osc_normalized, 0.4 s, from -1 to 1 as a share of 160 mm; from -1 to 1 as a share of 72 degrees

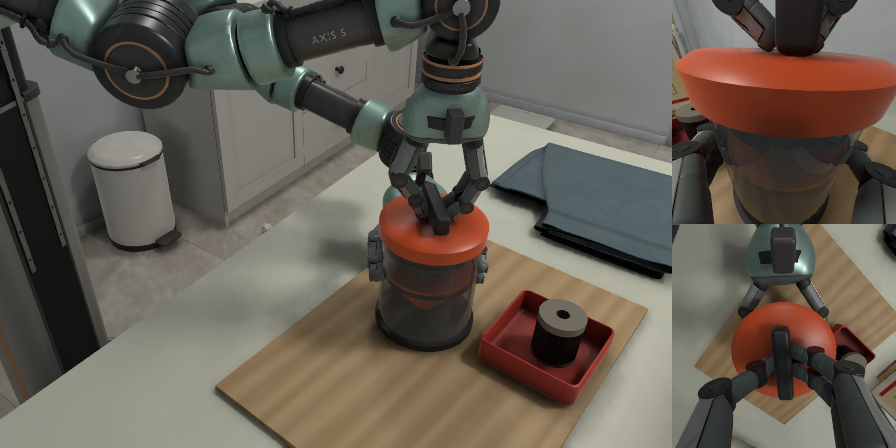R 646 -86 983, 0 0 -100, 93 37 0, 12, tips 0 -15 145, 12 13 146, -12 14 146. L 644 -81 886, 34 -90 -26, -93 -36 0, 111, tips 0 64 146, 12 -63 147, -12 -63 147. Base. Camera 724 -689 1372, -26 78 -57, 95 31 0

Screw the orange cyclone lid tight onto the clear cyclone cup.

[0.000, 0.000, -0.002, -0.001, 0.002, -0.300, 1.00, 0.000, 0.000, 0.000, 0.000, -0.008, 0.002, 0.000, 0.000, 0.000, 0.000, 0.000, 0.000, 0.000, 0.000, 0.000, -0.52, 0.000, 0.000, 0.000, 0.000, 0.000, 0.000, 0.000, 0.000, 0.000, 0.000, 0.000, 0.000]
